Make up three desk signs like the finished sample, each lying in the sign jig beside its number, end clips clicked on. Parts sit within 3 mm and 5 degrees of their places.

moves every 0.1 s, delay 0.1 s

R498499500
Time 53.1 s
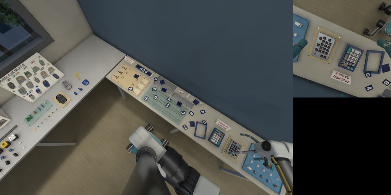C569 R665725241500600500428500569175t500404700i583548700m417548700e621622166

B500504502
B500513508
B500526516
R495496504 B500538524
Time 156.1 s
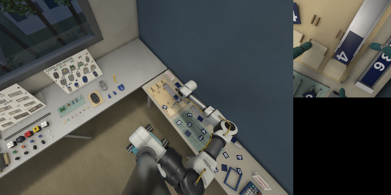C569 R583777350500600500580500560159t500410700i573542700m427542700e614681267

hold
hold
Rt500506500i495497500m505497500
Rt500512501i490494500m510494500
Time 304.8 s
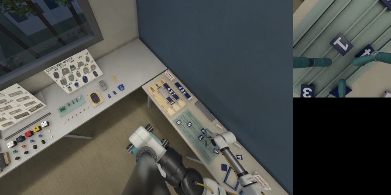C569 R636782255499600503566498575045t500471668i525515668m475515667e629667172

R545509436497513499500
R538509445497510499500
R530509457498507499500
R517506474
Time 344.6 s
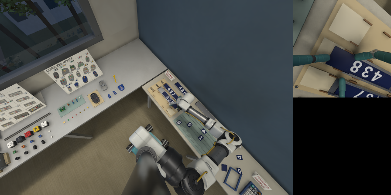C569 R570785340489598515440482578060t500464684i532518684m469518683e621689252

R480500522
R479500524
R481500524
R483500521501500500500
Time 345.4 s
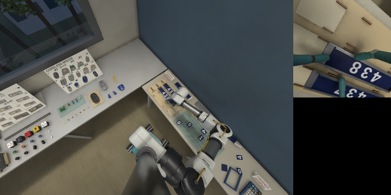C569 R561785352489598515440481578060t500463683i532518684m469518683e613691264

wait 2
R498500500
hold
R499498499
R500495498t500501500
R500490498
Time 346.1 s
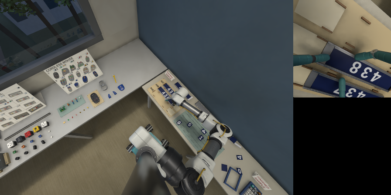C569 R561785352489598515440481578060t500463684i532518684m469518683e613691264

R502486498500502500500t500497507i502501507m497502508
R514485493499506500500t500497513i507504515m492504516e512488491
R531486486497514501500t500490513i508505513m491505513
R552488478495525501500
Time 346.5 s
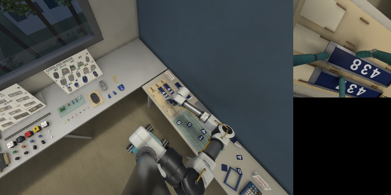C569 R563781350489598515443481580073t500460695i539522696m461522696e615689262

R565489472493535502500
R573492469492543502500
R573494468491548502500e522494462
R572496468491551501500e519494465
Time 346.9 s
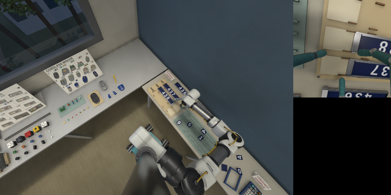C569 R584779342492599512478487597082t500453699i541524699m458524699e623686252

R571497469491553500500e516493469
R571499470492553500500
R573501469492553499500
R574503468493550498500
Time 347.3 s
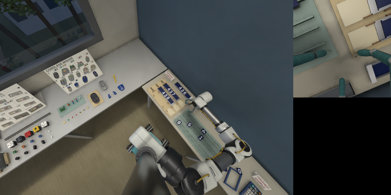C569 R608778332496600506536496593082t500453699i541524699m458524699e628684241

R574505468494546498500
R564507471496536498500
R551508477497525498500e504499485
R530505486498514498500
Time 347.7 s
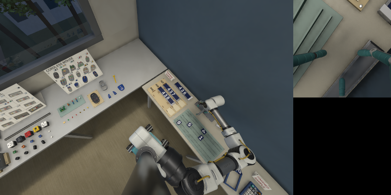C569 R630780322499600500575501566082t500453699i541524699m458524699e630685233

R515502493
R504500498500502499500
hold
hold
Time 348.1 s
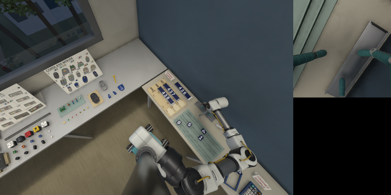C569 R636782319500600499581500559082t500453699i541524699m458524699e631684231

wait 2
R498498500
R498498501
hold
R498498501
R498498500
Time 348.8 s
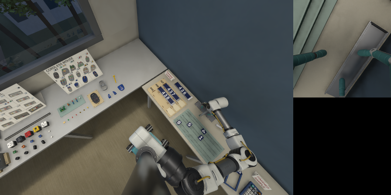C569 R636781319500600500581500559082t500453699i541524699m458524699e631684231

hold
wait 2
R499504499
R500509498
R500511497
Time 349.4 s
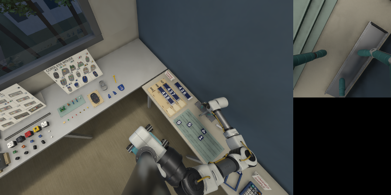C569 R636782319500600500581500559082t500453699i541524699m458524699e631684231

R500509498
R498504498
R496501498
R492500495
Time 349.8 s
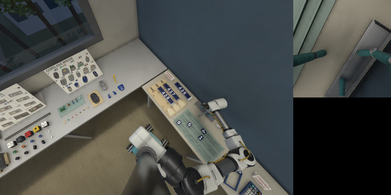C569 R636785318500600500581500559082t500453699i541524699m458524699e630686230

R489499492
R486499490
R486499490
R490498493
